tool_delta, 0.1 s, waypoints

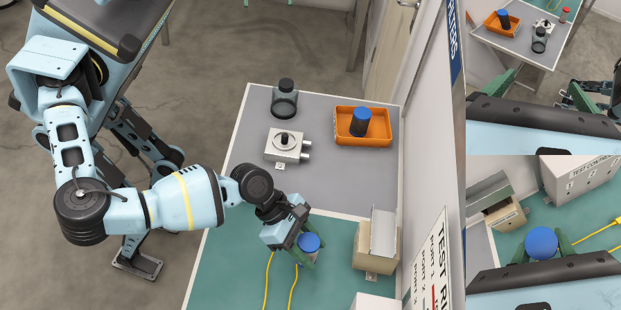R 164 951 517, 62 71 -34, -48 0 -88, 45. L 97 848 1241, 4 64 -76, -100 1 -4, 110. Camera 1028, 0 77 63, 100 0 0

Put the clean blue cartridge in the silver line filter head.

R498479482503500496495 L500499500499499500500
